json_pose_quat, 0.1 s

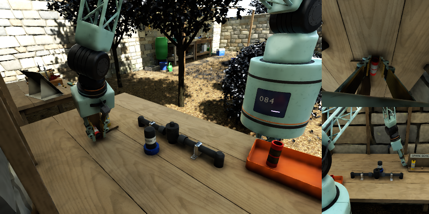R 727 -495 35, -5 -39 -92, 99 -14 0, 29. Camera 944 116 411, -64 -65 -42, -69 72 -5
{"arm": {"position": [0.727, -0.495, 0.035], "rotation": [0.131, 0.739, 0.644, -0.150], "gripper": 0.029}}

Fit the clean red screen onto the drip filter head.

{"arm": {"position": [0.727, -0.475, 0.063], "rotation": [0.111, 0.734, 0.658, -0.126], "gripper": 0.020}}
